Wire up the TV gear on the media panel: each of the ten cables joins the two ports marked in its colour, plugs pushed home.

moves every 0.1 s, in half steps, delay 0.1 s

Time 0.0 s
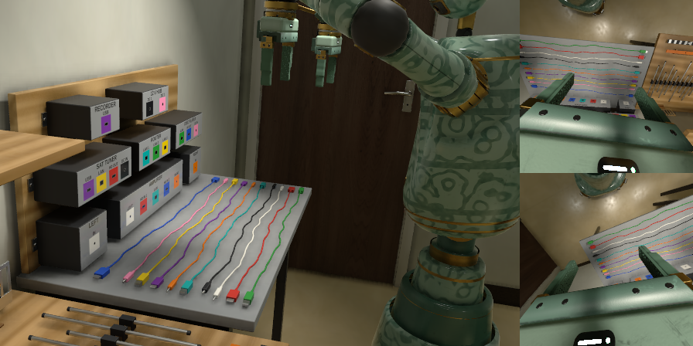C516 R549541611501600499463499407110e590493669 L510531524499600500463500407110e548500467

hold
L502500500 B501501500
B503502501
B506504503
B510506505
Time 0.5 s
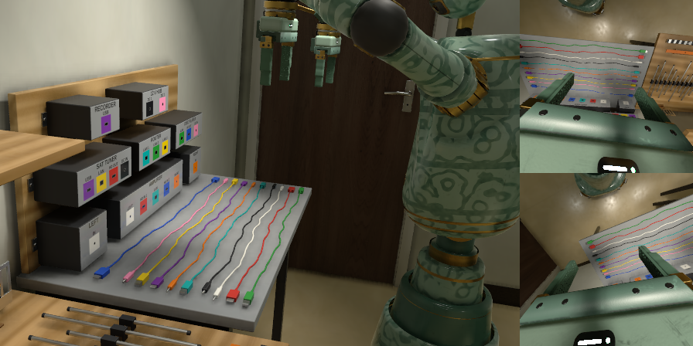C516 R548541611501600499463499407110e589493669 L509531524499600500463500407110e548500467

B513508506
R500498500 B516510507
B518511508
B521513509
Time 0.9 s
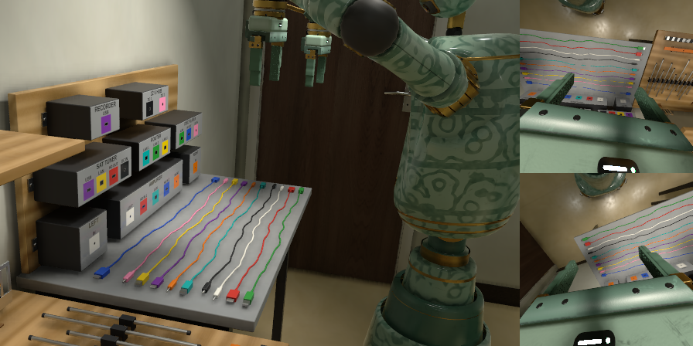C516 R540541608501600499465499406110e582493667 L503531520499600500465500406110e543500464

B523514509
B524515510
B525516511
B526517512
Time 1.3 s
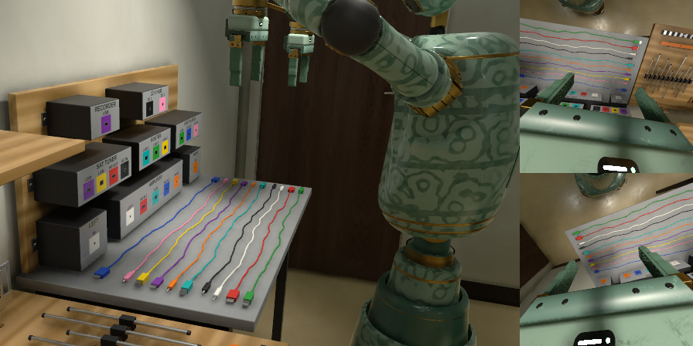C516 R527541603501600499467499405110e568493663 L493531514499600500468500405110e535500460

B527517512
B527517512
L500498500 B526516511
R502500500 B525516511
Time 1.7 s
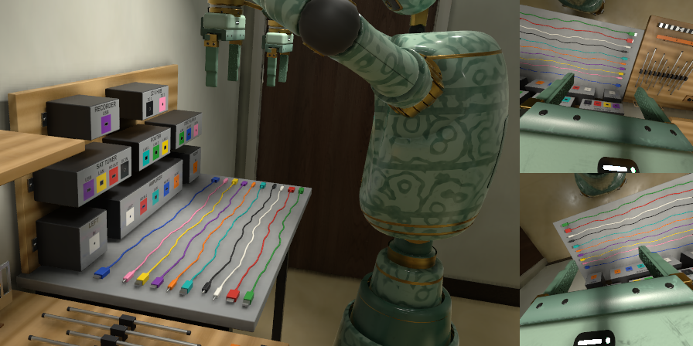C516 R512541596501600499471499404110e551493658 L481531506499600500471500404110e525500453

B524515510
B523514510
B521513509
B519512508
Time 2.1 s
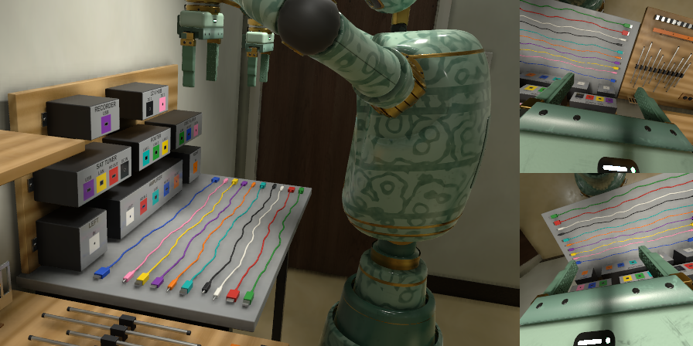C516 R500541590501600499474500404110e536493653 L471531499499600500474500403110e517500448

B516510507
B513508506
B510506504
B507504503
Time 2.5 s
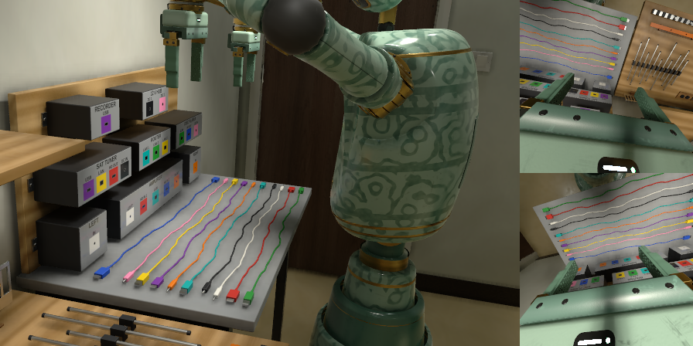C516 R492541586501600499476500403110e526493649 L465531494499600500476500403110e511500444

hold
hold
hold
hold
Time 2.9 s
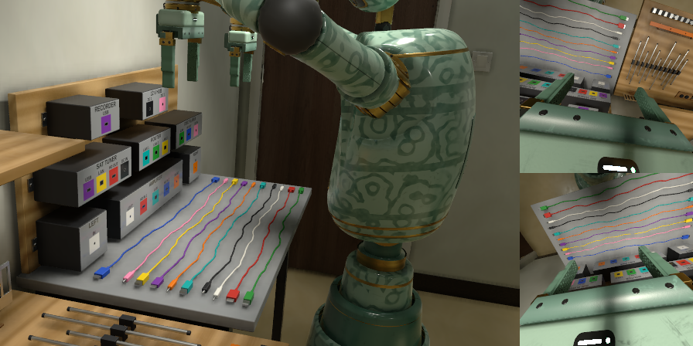C516 R490541585501600499476499403110e523493648 L464531493499600500476500403110e510500443

hold
hold
hold
hold
E490498
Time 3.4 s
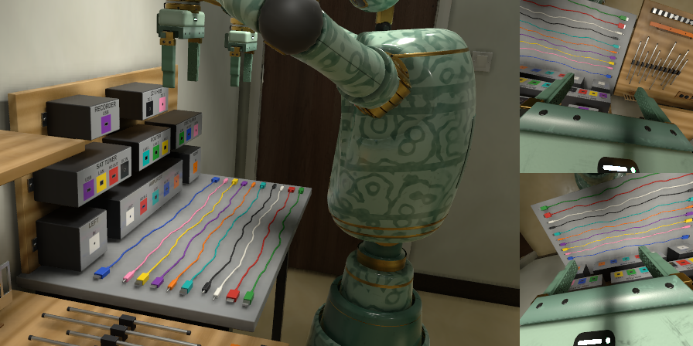C516 R490541585501600499476499403110e523493648 L464531494499600500476500403110e510500443

E465493
E435487
E415483
E416483
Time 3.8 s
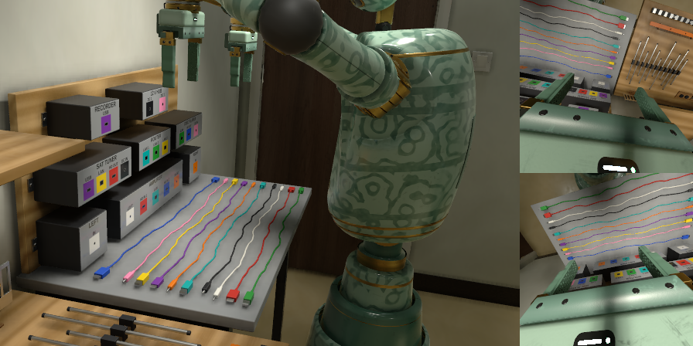C516 R490541585501600499476499403110e523493648 L464531493499600500476500403110e510500443

E440487
hold
hold
hold
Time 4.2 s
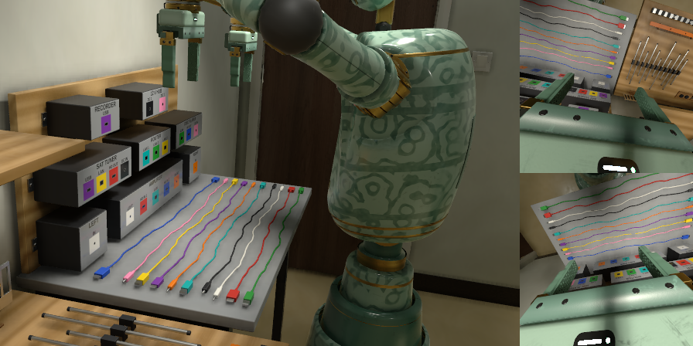C516 R490541585501600499476499403110e523493648 L464531494499600500476500403110e510500443

hold
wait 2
R499508506488508494496 L500508500498506500496
R496516511473516490488 L498518499496510501493
R492526518459524485500 L494522499494512499500
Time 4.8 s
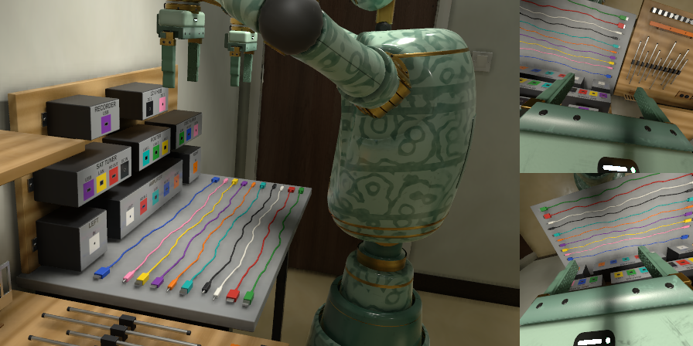C516 R490541585502600496474497404106e524495650 L464531493499600500475500403106e510500443

R490528521452530480493 L494522501494512499496
R492526518448536479500 L496524499494514501500
R494520512448538479493 L497528497494516501494
R497512507448538479500 L499536496492518500500
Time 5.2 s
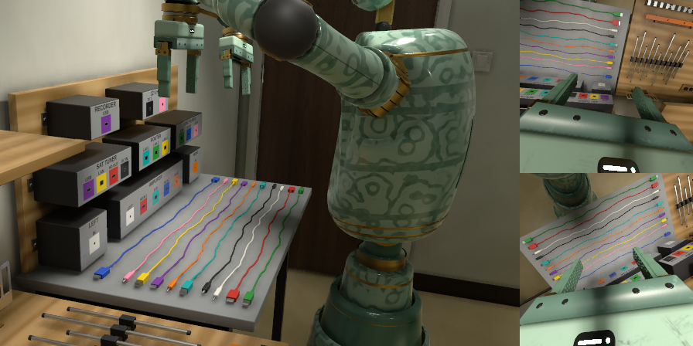C516 R488547590510592462452471417091e527512664 L463537493499600496466495406099e508503443

R497504505448538479492 L499542496491520498494
R497496503450538479500 L499542496491522498500
R494488499450540479493 L501542496492522500493
R493480497450540479500 L503544495491524498500
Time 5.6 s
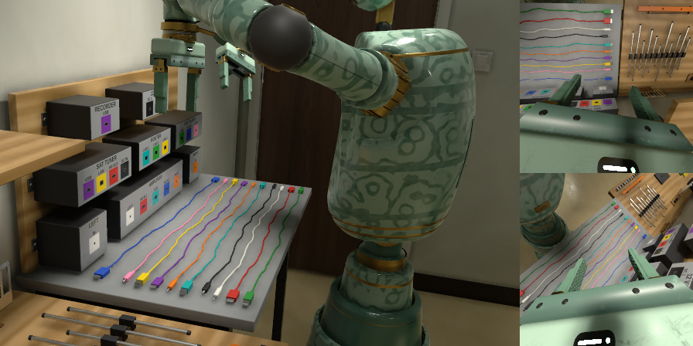C516 R487549591506570429427454449076e535531675 L462545492498599489452490413087e507507443

R491474498451540476492 L505544495491522498494
R487466497451538474500 L505544497491522498500
R485462497451538474493 L507544496493522497494
R483460498452538472500 L507544494493524496500
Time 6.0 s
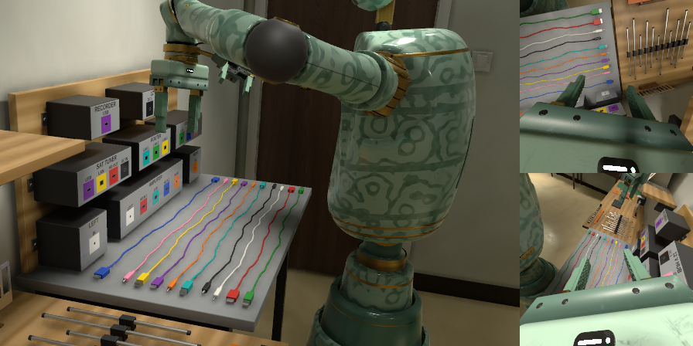C516 R485543591490540409410457491061e545544680 L462555492497599483438485423074e505511442

R482458500454538470492 L507544494493524496494
R478458501454536470500 L505542497493522496500
R476462504455536467493e525514509 L505542497493522497494
R475468506456534463500e521500510 L503542497493522497500
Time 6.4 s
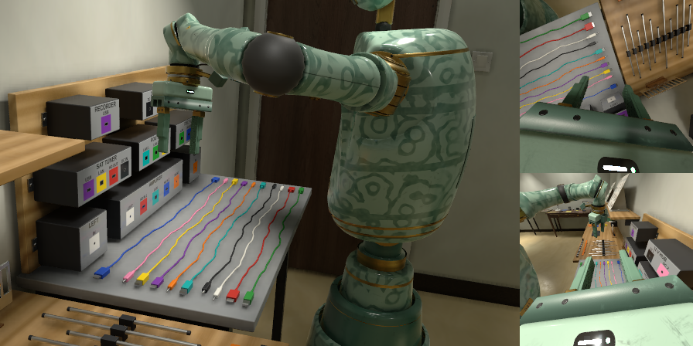C516 R481535591469512406406481529046e553551682 L464565490497598478425483436062e504516442

R473474506458534462493 L503542495493522496495
R473484506462532462500 L503538497493522496500
R475494506467528463495 L501536498493520496500
R481500505471524466500 L500532498493516497500
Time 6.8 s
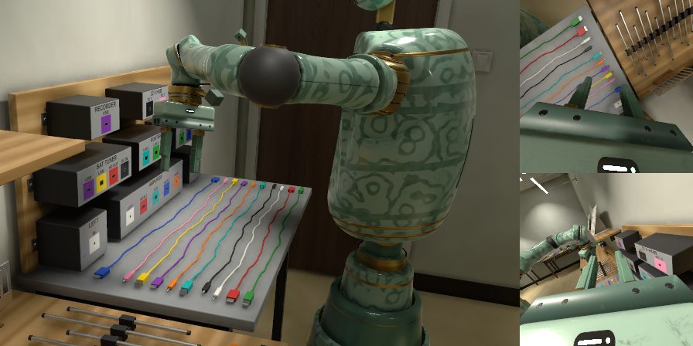C516 R475530592447496415416519552032e556548685 L464574490496596473415482450051e503520443

R485504506477520471500 L496526499496514499500
R484508510481518472500 L496522499496512499500
R482516510483518469500 L496522499495512497500
R479530509481524461500 L494528499493516497500
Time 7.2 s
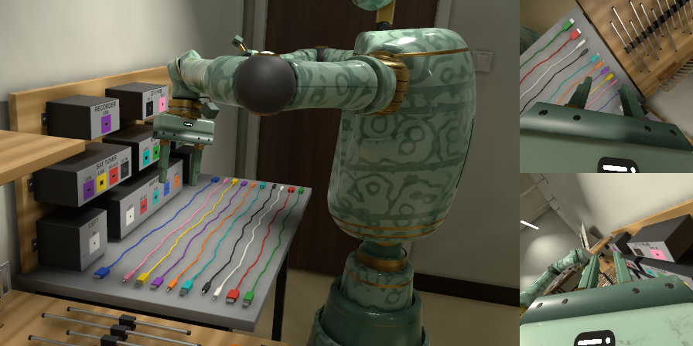C516 R471530593433494426433547557027e555527687 L463580489494595470410482460051e502523444

R478544509477530452500 L490534500491522498500
R479556509479532447500 L485538499491522496500
R484568510481532445500 L482538500489522496500
R488580511485534444500 L478536503489522498500
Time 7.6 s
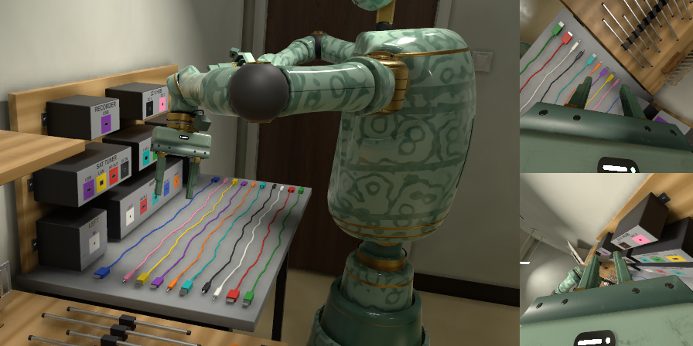C516 R466539595420507441464574557027e550516684 L461587489492593465405482475051e500527446

R494588510491534443500 L476534504489520498500
R501594512495534442500e460454462 L476534502489520498500
R506598515499536443500 L474534502487522499500
R509600522503536444500 L470532505485520499500
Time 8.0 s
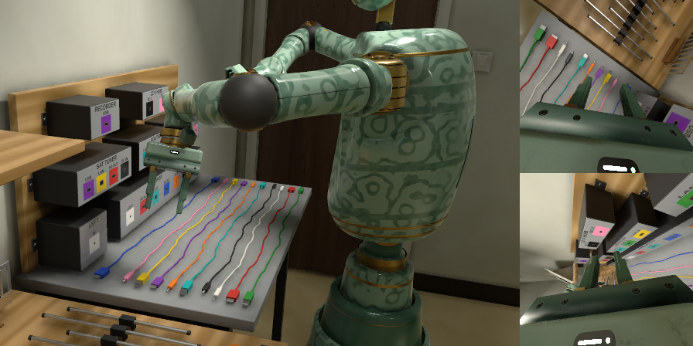C516 R464557598416537459511584552027e542509678 L456595490488590458402483491051e496532451

R513600528508538445500e456472451 L469530509485520499500
R519600537514540445500e453490447 L467530510485520499500
R522598540519540448500e454506453 L467528510485520499500
R522592548522542452500e455518457 L469526509486518501500
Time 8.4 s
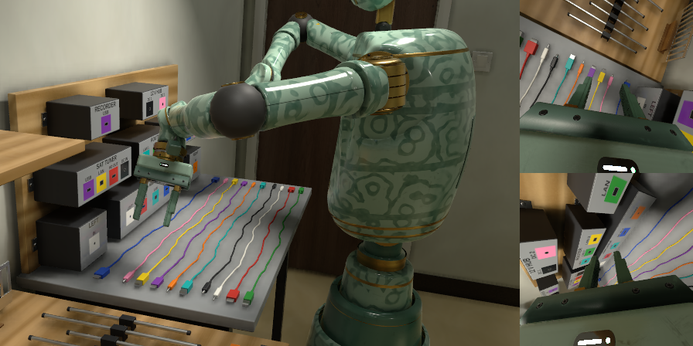C516 R467579603430570484557568546027e533504668 L449602492482585451402484508051e492537457

R519584557526544455500e457528457 L471524509488516501500
R519576565529544458500e463532464 L475518508490514500500
R519568572530546462500e465542463 L479514509490512500500
R517558580533548466500e470546468 L482512510490512500500
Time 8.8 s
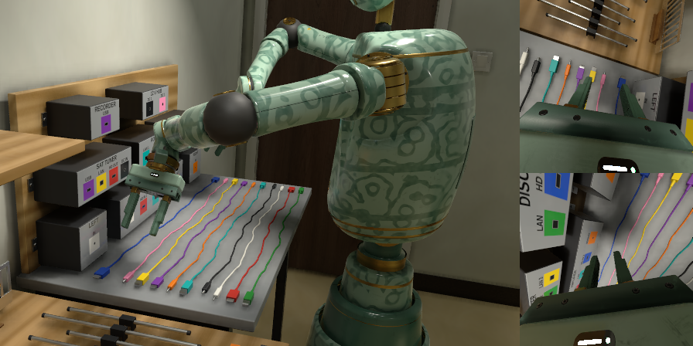C516 R471598615457589516588536532027e524510659 L442608493476580445403486521051e489541464

R514550587536548469500e472552468 L481512508490510500500
R512540594537548475500e477556471 L483508506492508502500
R512530596538548479500e482562475 L487506505494506501500
R514520585533544484500e490554484 L493504504496506501500
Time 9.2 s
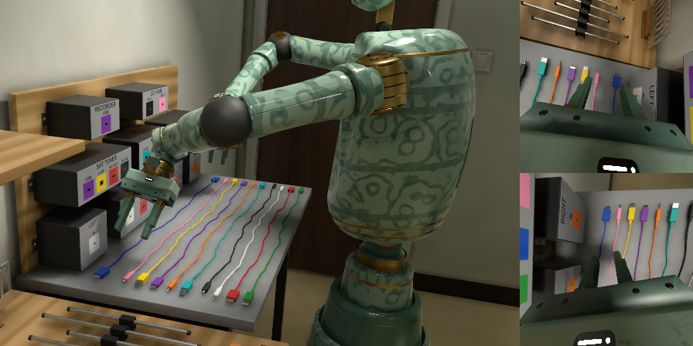C516 R474609634490587548600509504027e518521653 L438610495472576441405488529051e487543469

R512514569526534490500e493546487 L495504503496504501500
R507506546519522494500e498532492 L495502503496504501500
R504502528512514497500e499522496 L495502503
R503498514 L497502503498502500500
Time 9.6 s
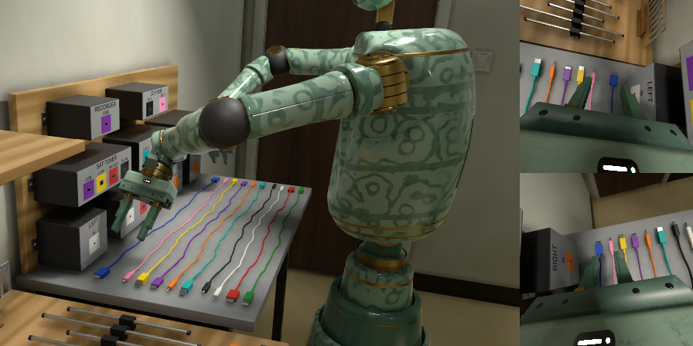C516 R477612649513576563598500480027e516530650 L436611496470574440406488532051e487545471

R501498506502502500500
hold
hold
hold
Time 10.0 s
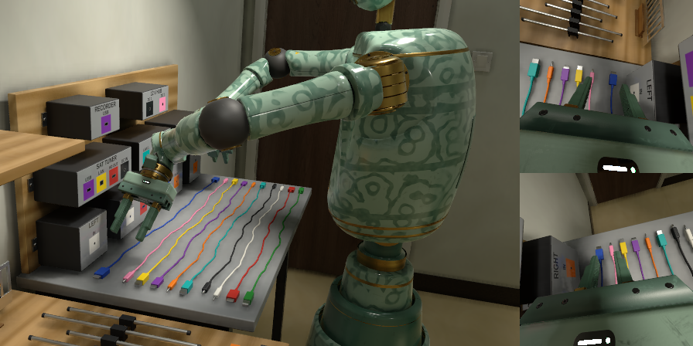C516 R477612650516574565597500476027e516531650 L436612497469573439406488533051e487545472

hold
L502498500
L502496500
hold
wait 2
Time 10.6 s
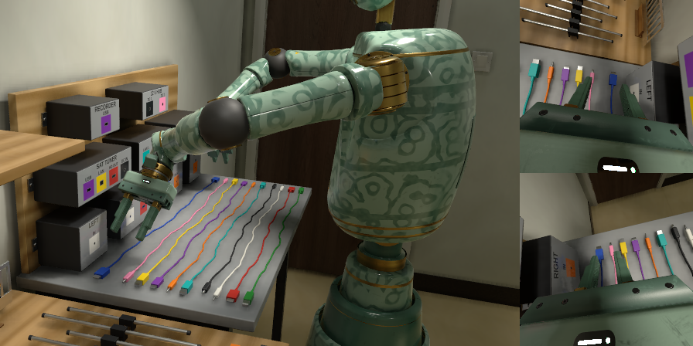C516 R477612650516574565597500477027e516531650 L436611496469573440406488533051e487545471

R488516511500500502500 L479514490500502500500
R477534524501500506500 L459530483500504500500
R477552532501500506500 L459552475
R483564535501500504500 L471566472
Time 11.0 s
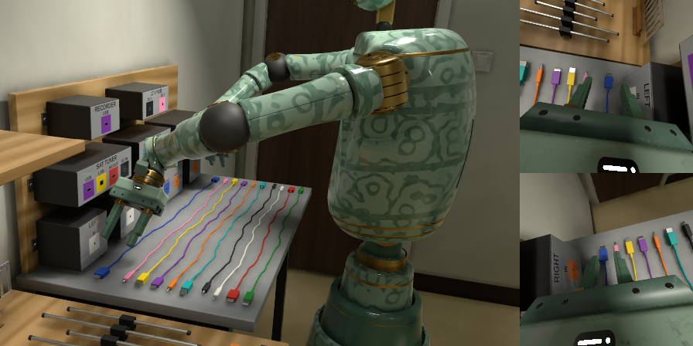C516 R474617654514574565597502476027e517535650 L430616494469573440407489535051e487547473

R494562528 L486560476
R502550518 L495546487
R504536509 L502528491500500498500
R505524505500502498500 L507516496499496494493
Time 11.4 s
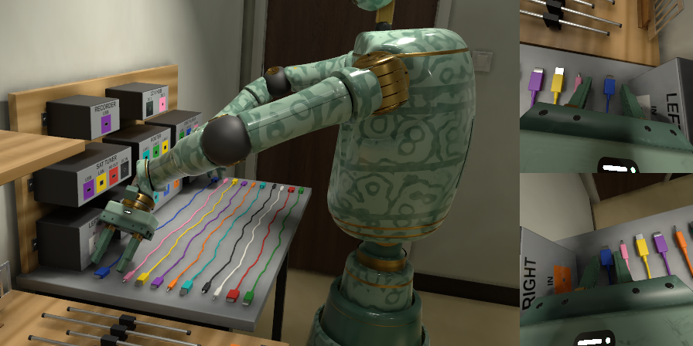C516 R473629659514574566597503476027e518545648 L427628490469573440407489535051e488553475

R508512500499504496500 L508506500499494494500
R510504498499506494497 L508504500498494492493
R507506496 L510502500498492492500
R503508497 L510502500498492492494
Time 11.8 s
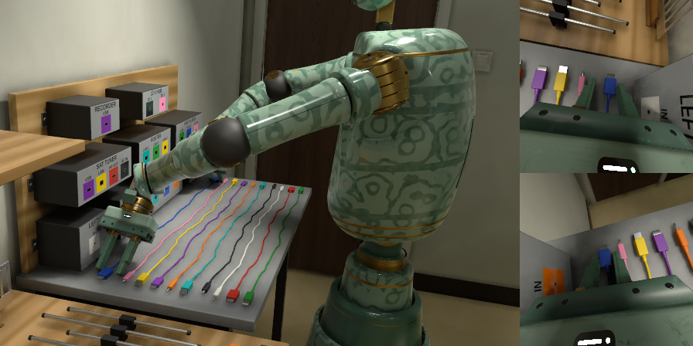C516 R474632660518574565596500473024e518548646 L429629489476574437405494531037e488555478

R503508497498500500500 L510502500498494492500
L508502500498494492493
L506504499
L502504500
